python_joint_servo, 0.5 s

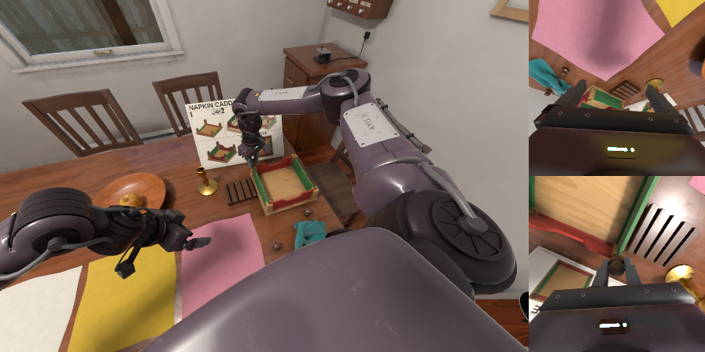R joints 94 36 -116 68 -69 12 108, 581 -284 97, 0 0 -100, -26 96 0, 27. L joints 74 44 -78 127 -72 -15 100, 388 30 184, 17 -39 -91, 92 39 0, 110. Torso joints 719. Base. Head -33 52. Camera 119 -41 672, 51 -33 -79, -54 -84 0
right.servo_j([1.638, 0.620, -2.024, 1.183, -1.203, 0.202, 1.892])
right.gripper.move(0.027)
left.servo_j([1.293, 0.772, -1.369, 2.215, -1.259, -0.255, 1.742])
left.gripper.move(0.110)
torso.move(0.719)
base.move(0.000, 0.000, 0.000)
head.move(-0.576, 0.908)

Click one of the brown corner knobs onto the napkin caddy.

right.servo_j([1.623, 0.615, -2.025, 1.170, -1.191, 0.199, 1.888])
right.gripper.move(0.001)
